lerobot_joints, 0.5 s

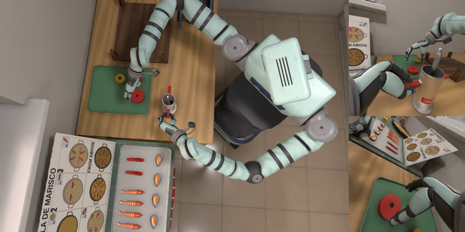R joints 82 107 -63 107 110 -54 29, 570 -407 80, 0 0 -100, 98 20 0, 75, tips 12 -5 105, 20 83 106, 6 83 106. L joints 92 15 -47 73 106 -60 49, 531 -221 100, -54 -57 -62, -70 71 -4, 9, tips 13 -27 104, 17 -48 105, 4 -48 105. Torso joints 91. Base. Camera 648 -43 1067, -14 -16 -98, -75 66 0
{"right_j1.pos": 81.6, "right_j2.pos": 106.7, "right_j3.pos": -62.9, "right_j4.pos": 107.1, "right_j5.pos": 109.9, "right_j6.pos": -54.5, "right_j7.pos": 29.4, "right_grip.pos": 93, "right_thumb_x.pos": 12.5, "right_thumb_y.pos": -4.9, "right_thumb_z.pos": 104.8, "right_index_x.pos": 20.1, "right_index_y.pos": 82.7, "right_index_z.pos": 105.7, "right_middle_x.pos": 5.8, "right_middle_y.pos": 83.4, "right_middle_z.pos": 105.8, "left_j1.pos": 91.6, "left_j2.pos": 15.5, "left_j3.pos": -46.9, "left_j4.pos": 73.2, "left_j5.pos": 106.2, "left_j6.pos": -60.3, "left_j7.pos": 49.2, "left_grip.pos": 11, "left_thumb_x.pos": 13.0, "left_thumb_y.pos": -26.7, "left_thumb_z.pos": 103.7, "left_index_x.pos": 17.2, "left_index_y.pos": -47.8, "left_index_z.pos": 104.7, "left_middle_x.pos": 3.8, "left_middle_y.pos": -48.4, "left_middle_z.pos": 105.1, "t1.pos": 90.8, "forward.pos": 0.0, "left.pos": 0.0, "turn_left.pos": 0.0}

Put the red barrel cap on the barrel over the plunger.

{"right_j1.pos": 80.2, "right_j2.pos": 106.3, "right_j3.pos": -63.6, "right_j4.pos": 107.4, "right_j5.pos": 107.7, "right_j6.pos": -52.1, "right_j7.pos": 29.6, "right_grip.pos": 96, "right_thumb_x.pos": 12.7, "right_thumb_y.pos": -5.5, "right_thumb_z.pos": 104.8, "right_index_x.pos": 20.1, "right_index_y.pos": 84.7, "right_index_z.pos": 105.7, "right_middle_x.pos": 5.8, "right_middle_y.pos": 83.6, "right_middle_z.pos": 105.8, "left_j1.pos": 91.6, "left_j2.pos": 15.4, "left_j3.pos": -46.9, "left_j4.pos": 73.1, "left_j5.pos": 106.2, "left_j6.pos": -60.4, "left_j7.pos": 49.1, "left_grip.pos": 0, "left_thumb_x.pos": 13.4, "left_thumb_y.pos": -36.2, "left_thumb_z.pos": 100.7, "left_index_x.pos": 16.9, "left_index_y.pos": -43.1, "left_index_z.pos": 102.9, "left_middle_x.pos": 4.0, "left_middle_y.pos": -43.9, "left_middle_z.pos": 103.1, "t1.pos": 90.8, "forward.pos": 0.0, "left.pos": -0.1, "turn_left.pos": 0.0}
